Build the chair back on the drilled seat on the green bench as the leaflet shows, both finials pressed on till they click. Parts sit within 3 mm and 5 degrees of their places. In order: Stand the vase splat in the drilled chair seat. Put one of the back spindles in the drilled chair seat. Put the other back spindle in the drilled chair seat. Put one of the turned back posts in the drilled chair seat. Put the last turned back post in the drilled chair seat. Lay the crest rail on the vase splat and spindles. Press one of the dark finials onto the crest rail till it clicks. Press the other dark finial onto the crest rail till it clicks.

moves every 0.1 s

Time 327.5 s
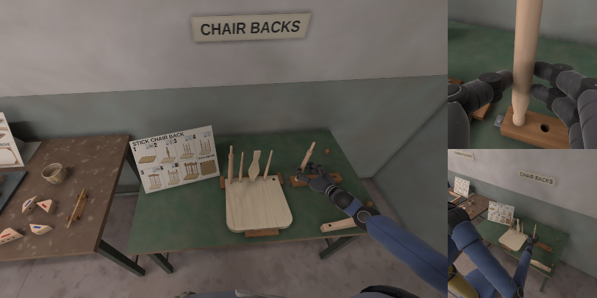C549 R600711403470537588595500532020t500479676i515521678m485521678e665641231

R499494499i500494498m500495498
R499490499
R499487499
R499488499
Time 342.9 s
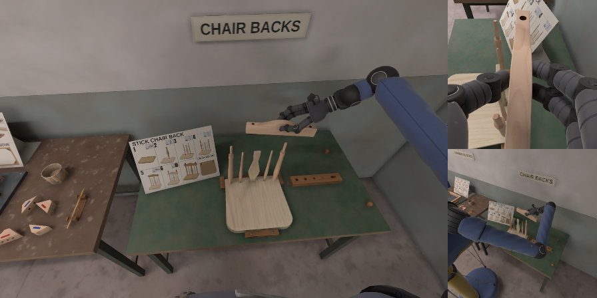C549 R561646413419558504504499600018t500477676i515518678m485517678e660615306

R473502499500489499500e492477530
R481501498500492499500e495481520
R491499498e497489511
R497498499e498497504
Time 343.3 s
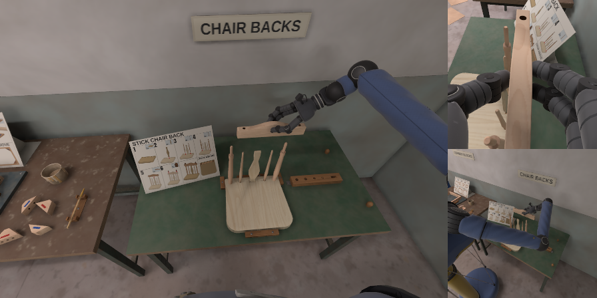C549 R553648413420559494491499600018t500477676i515518678m485517678e658608315

Re499500501
hold
hold
hold
hold
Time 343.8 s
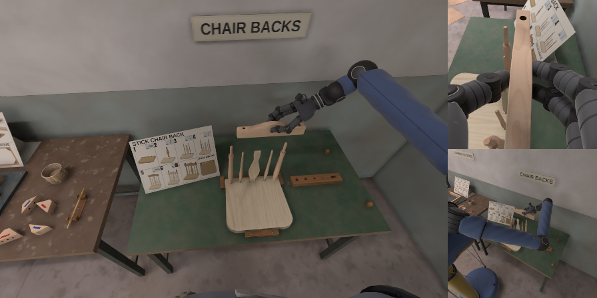C549 R553647413420559494492499600018t500477676i515518678m485517678e658608315

hold
R492498493501500500500e504495498
R486498487e509490495
R480497481e513487492
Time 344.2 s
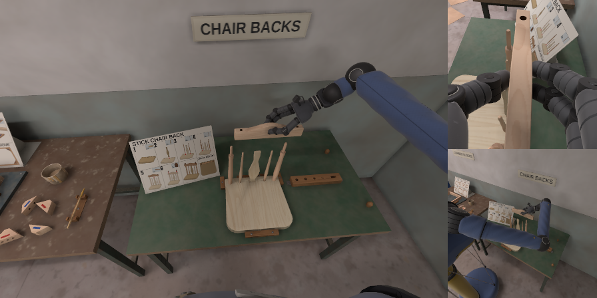C549 R549648410420559494492498600018t500477676i515518678m485517678e660606314

R476498477501501500500e512492490
R476500477e507500491
R480501480501500500500
R488504488
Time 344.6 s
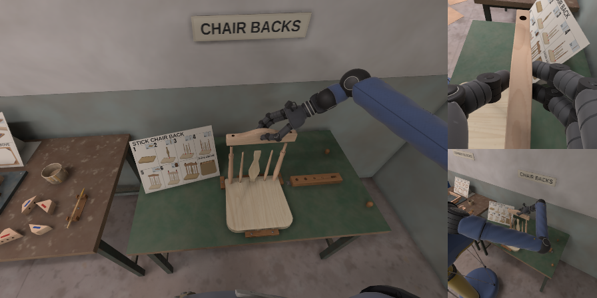C549 R541648402420560495492497600018t500477676i515518678m485517678e663604311

R494507495
R498510498
R499510498
R499512498
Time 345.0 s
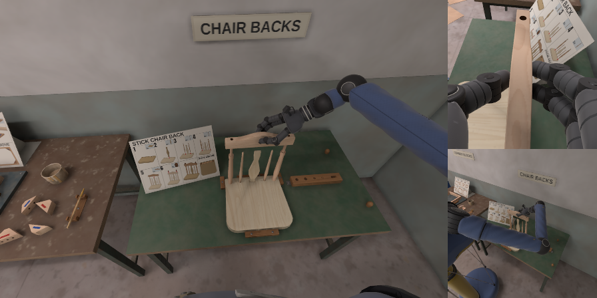C549 R540653401420559495492497600018t500477676i515518678m485517678e663607310

R499515498
R499518498
R500519499
R500516499
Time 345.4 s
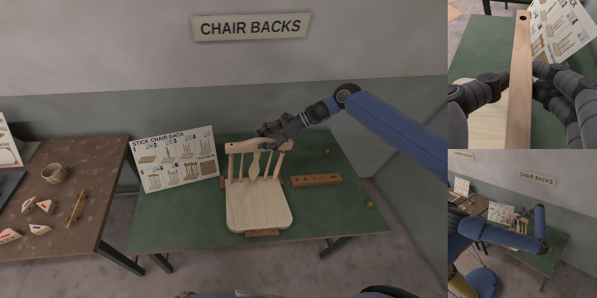C549 R540660401420559495492497600018t500477676i515518678m485517678e662610309

R499513499
R499511499
R499510499i500485494m500486495
R499506499
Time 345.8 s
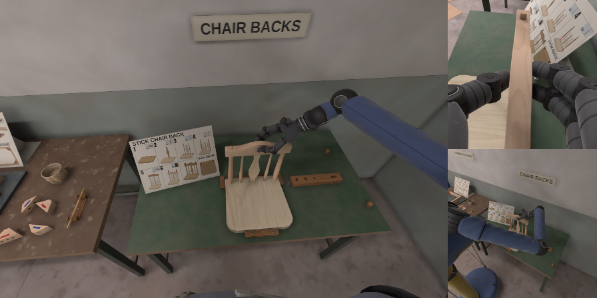C549 R540666402420559495492497600018t500477676i515518678m485517678e661612308

hold
R499499498
hold
Rt500513495i500489495m500489496
Rt500504499i500496499m500496499
Rt500499500i500501500m500501500
R499498499t500498500i500502500m500502500
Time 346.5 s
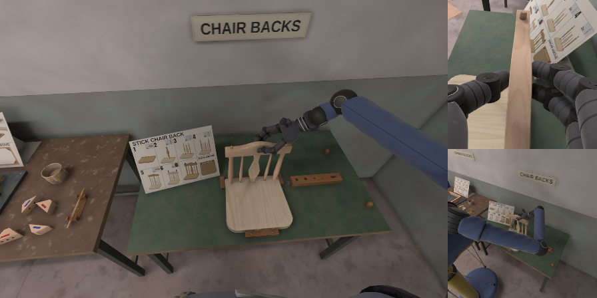C549 R540667402420559495492497600019t500476676i515518678m485517678e661612308

Rt500497500i500503500m500503500
Rt500496500i500504500m500504500
Rt500491500i500511500m500512500
Rt500494500
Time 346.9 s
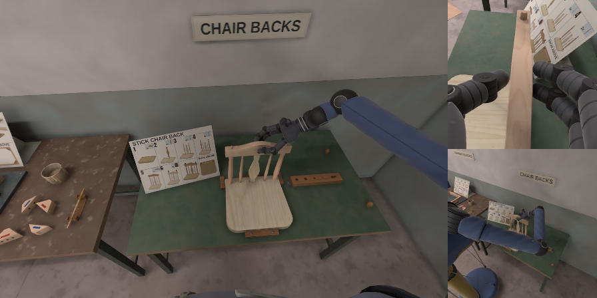C549 R540666402420559495492497600027t500472676i515522678m485521678e661612308

Rt500497500i500508500
hold
R504494499
R512489499
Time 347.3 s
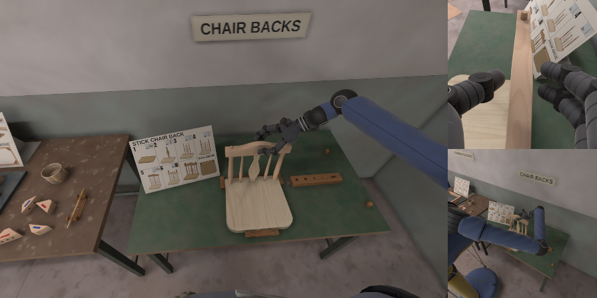C549 R541666402420559495492497600041t500467676i515531678m485531678e661611308

R522481500
R530476502t500502500i500498500m500498500
R537477509500503500500t500503500m500497500
R540484517500507500500t500502500m500498500e514483491
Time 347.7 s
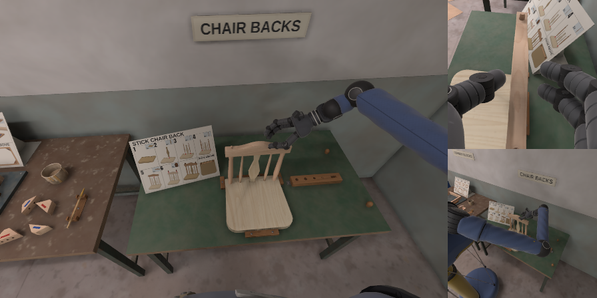C549 R553658404420559497494497600039t500469676i515530678m485530678e666605305

R538496526500511500500t500504499i500497499m500497499
R535506533500514500500t500499500i500500501m500501500
R534514535500516500500i500501500m500501500
R534517533500517500500t500498501
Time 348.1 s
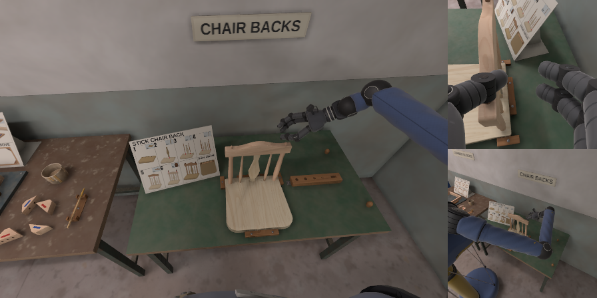C549 R569660417420559511512497599037t500470676i515529678m485529678e669603301

R536520527500517500500
R539523522501517500500
R541526517501518500500
R540529512501517500500
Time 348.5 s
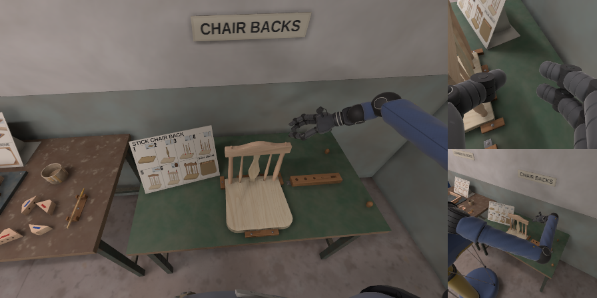C549 R585669428424559529535498594038t500469677i515530678m485530678e672607294

R540531509500517500500
R540532508500517500500e506508477
R539531507501517499500
R539531507501517499500
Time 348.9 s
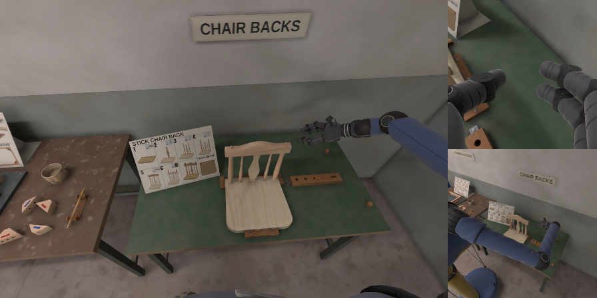C549 R603683433433559546555499583038t500469677i515530678m485530678e674610285

R540532507501517500500
R540532508501517500500
R538532507500517500500
R539532507500517500500
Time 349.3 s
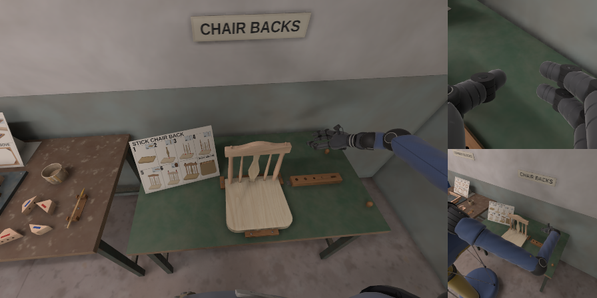C549 R618695437443558558571499570038t500469677i515530678m485530678e674616279

R539531507501517500500e494516492
R540531508501517499500
R539532508500517499500
R539532508500517500500
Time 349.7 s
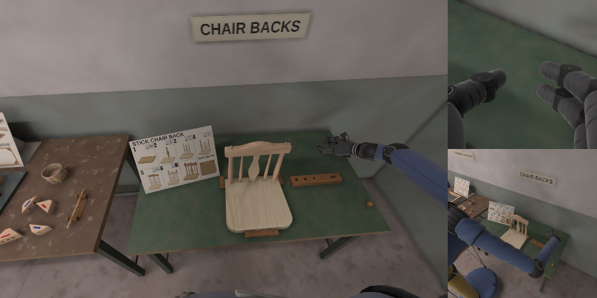C549 R637710442460558570587500550038t500469677i515530678m485530678e671622276

R539532507500517500500
R538531507500517499500
R536530507500517499500e484521506
R532526507501515499500e484519508
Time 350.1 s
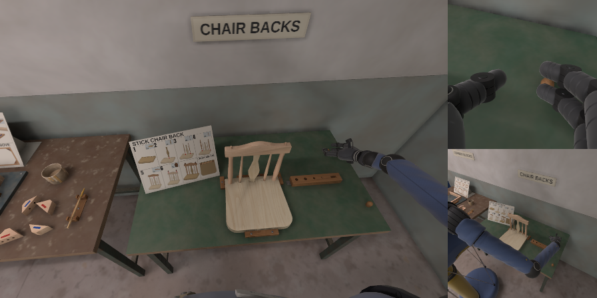C549 R654724446476559577596500529038t500469677i515530678m485530678e666630276

R525520505501512499500
R517514503500508499500
R509507500500505499500
hold
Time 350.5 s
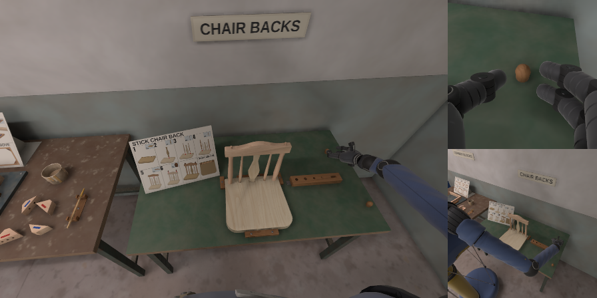C549 R663731448486558580598500518038t500469677i515530678m485530678e662634278

hold
hold
R498502504
R497506510
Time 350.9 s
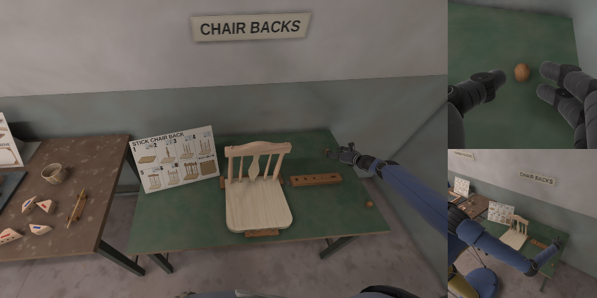C549 R663731448487558580599499517038t500469677i515530678m485530678e661635279

R496510515
R497510517t500503500i500497500m500497500
R497510515t500503499i500498500m500499500
R498508511t500502500i500497500m500498500
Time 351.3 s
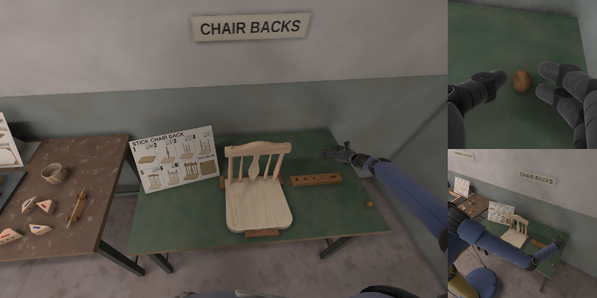C549 R662736455486558580599500517035t500471677i515528678m485528678e655638287

R497508508t500503499m500499500
R497506507t500503500i500497500m500497500
R498503504t500509500i500490500m500490500
R500500501t500501500i500499500m500499500
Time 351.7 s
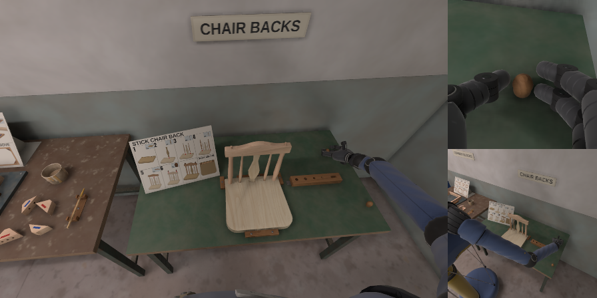C549 R661740458486558580599500517027t500475676i515525678m485525678e651640292

Rt500501500i500498500m500498500
R499498499t500499500i500496500m500495500
Rt500504500i500497500m500497500
Rt500507499i500495499m500496499
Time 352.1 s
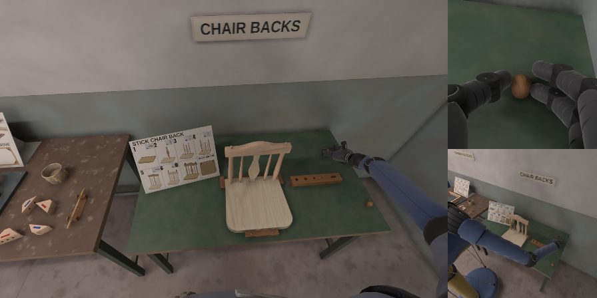C549 R662740459487558580599499517023t500476676i515521678m485521678e650640292

Rt500507498m500497499
Rt500503499i500499499m500498499
Ri500499500m500496499
hold
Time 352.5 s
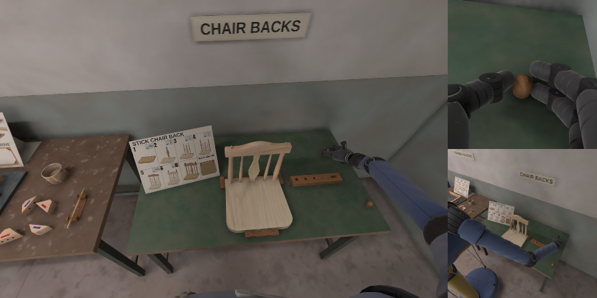C549 R662740459487558580599499517018t500479676i515518677m485522678e650640292

hold
R500498499
hold
hold
hold
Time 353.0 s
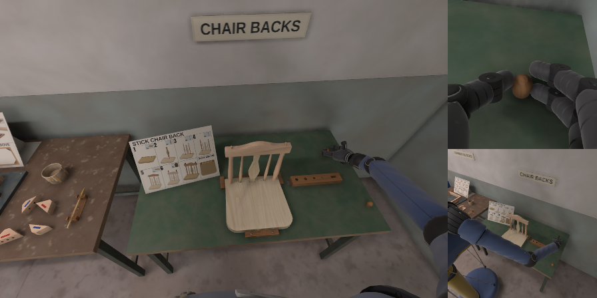C549 R662740459487558580599499517018t500479676i515518677m485521678e650640292

R499490498
R497481498
R491470497500498500500e514488494
R482463495500495500500
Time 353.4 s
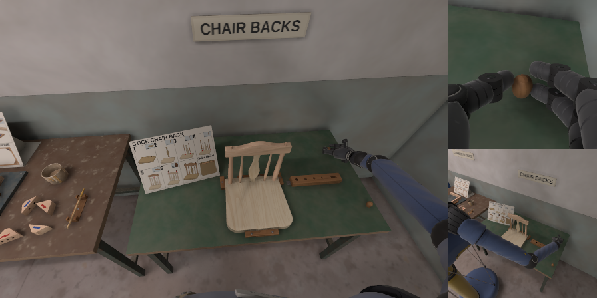C549 R660734458486558580598499518018t500479676i515518677m485521678e654637289

R470462492500492500500
R460467489501490500500t500503499m500495499
R455471488501489500500t500504499i500499500
R454471488501488500500t500505498i500498499m500494498e511488495
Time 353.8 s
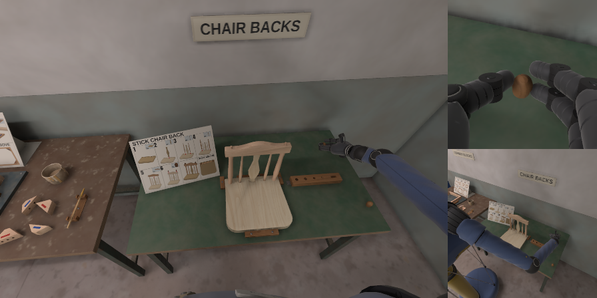C549 R645720454477558578596498529018t500479676i515518677m485521678e662632282

R455471489501488501500t500506498e510487498
R455471489500488501500i500498499m500493497
R454471488500488500500
R454470488501488500500m500492498
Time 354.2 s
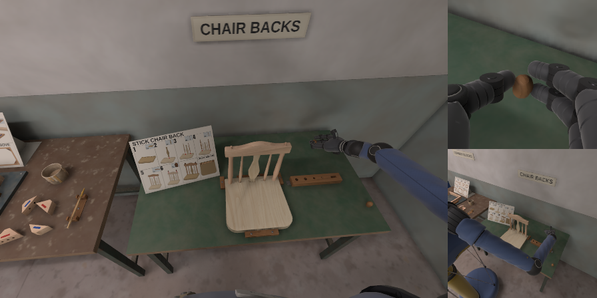C549 R629711450466558574591498542016t500480676i515516676m485521678e666627280

R454470488501487501500i500499500m500492498
R454470489500487501500e504490507
R454470489500488500500e503490509
R454471489500488500500e502491509
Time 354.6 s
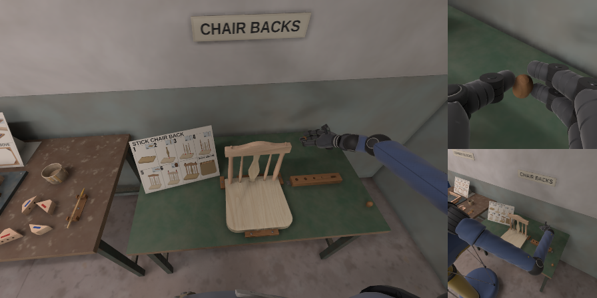C549 R607697444454558567581497558015t500480676i515515676m485521678e669623280

R454471489501488500500e500493510
R454470489501488500500e499494511
R455471488500488501500e498495513
R454471488500488501500e496496516
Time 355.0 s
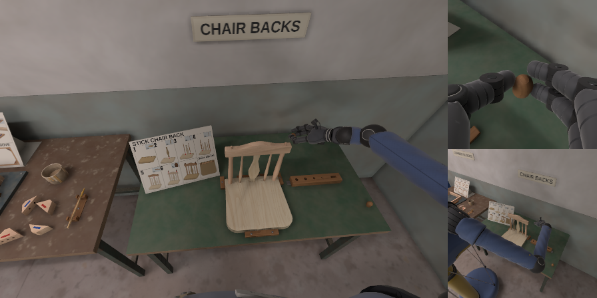C549 R589686439443557559571496571015t500480676i515515676m485521678e670620284

R454472488500488500500e495496516
R453470489501488500500
R455471489500488500500
R453470488500488500500
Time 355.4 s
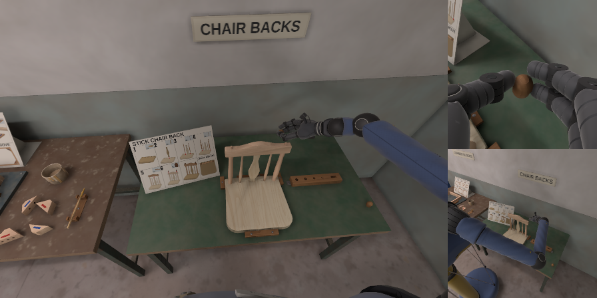C549 R570675434435557550558495581015t500480676i515515676m485521678e668619290

R454470489500488500500
R454472488500488500500t500504499
R455472487500488500500t500505499e489496524
R453472485501488500500m500491497e489495524
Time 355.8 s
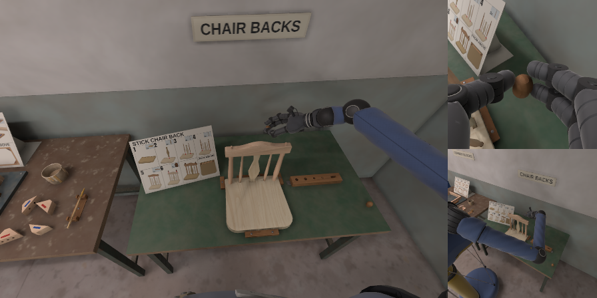C549 R551664429428557539544495590015t500480676i515515676m485521678e664618298

R454474482500488500500i500499500
R455476478500488500500t500504499m500492497
R457479474500488500500t500505498m500491497
R458482470500488500500i500501500m500492497
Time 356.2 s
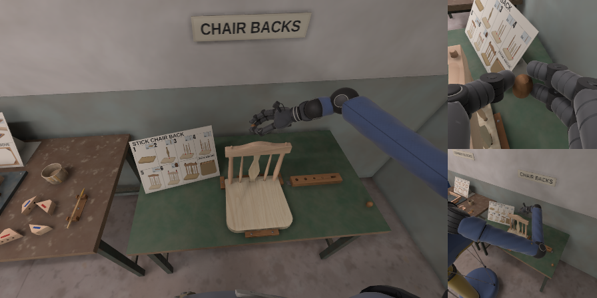C549 R532654420422557527528494596015t500480676i515514676m485521678e659617306

R460484468500488500500i500501500
R460485467501488500500t500504499
R463486468501489500500t500505499i500499500m500491497
R466488470500490500500
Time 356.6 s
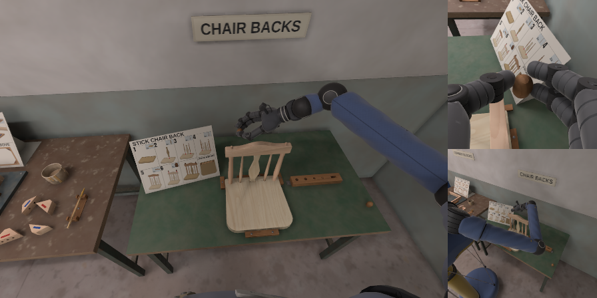C549 R518649408420557516514493599015t500480676i515515676m485521678e654618312

R474491477499492500500i500500501m500492497e492498511
R482493484500495500500i500499500m500491497
R491496492500497500500t500506498
Rt500503499i500501500m500493498
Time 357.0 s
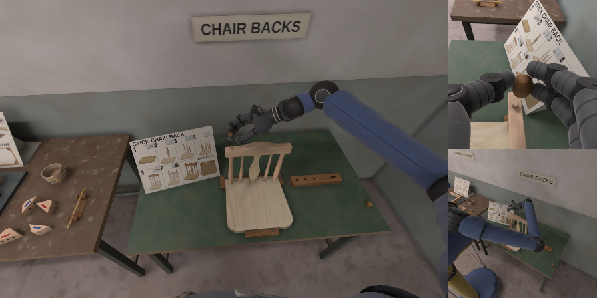C549 R508646399419557508504493600015t500480676i515514677m485521678e652618315

Rt500501500i500503501m500495499
hold
hold
hold
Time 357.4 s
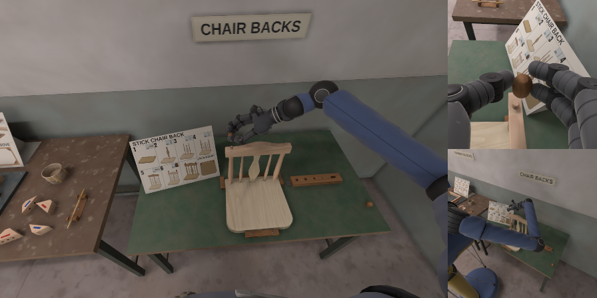C549 R508646399418557507504493600017t500479677i515516677m485521678e652618315

R498499498
hold
hold
hold
R500506499
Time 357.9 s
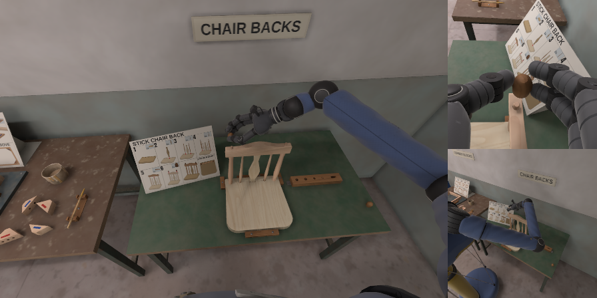C549 R508646399418557507504493600017t500479677i515517677m485521678e652618315

R501514498500500499500
R502520497
R502521497500500498500
R501518498
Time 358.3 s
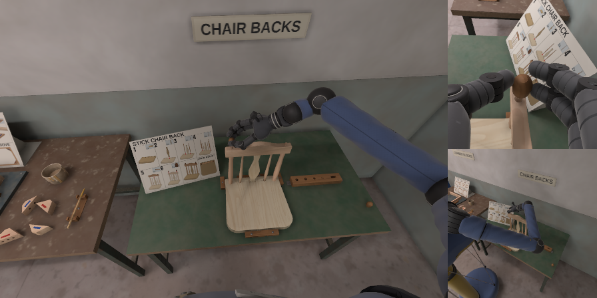C549 R509654398419559507504493600017t500479677i515517677m485521678e652621313

R499513499
R499511499
R499510499t500502499m500496499
R499506499t500501500m500499500
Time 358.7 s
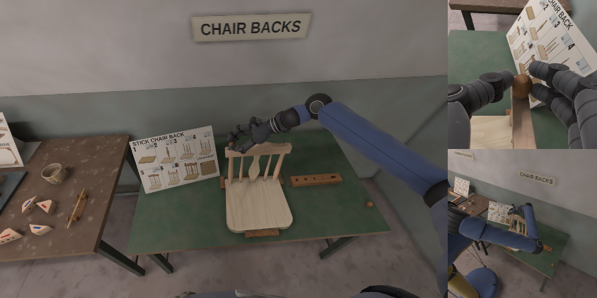C549 R509660398420559507504493600017t500479677i515517677m485521678e651623312

Rt500499500i500501500m500501500
Rt500498500i500503500m500502500
Rt500496500i500504500m500504500
Rt500495500i500505500m500505500
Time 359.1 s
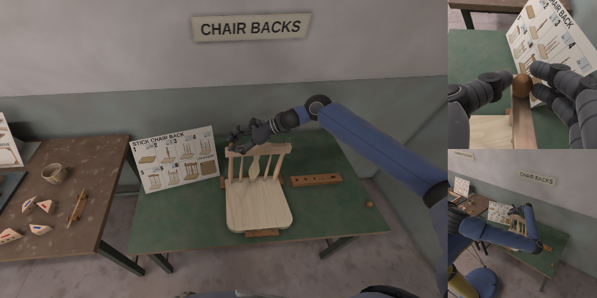C549 R509661398420559507504493600022t500477677i515519677m485523679e651623312

Rt500495500i500507501
hold
hold
Ri500502500m500500499
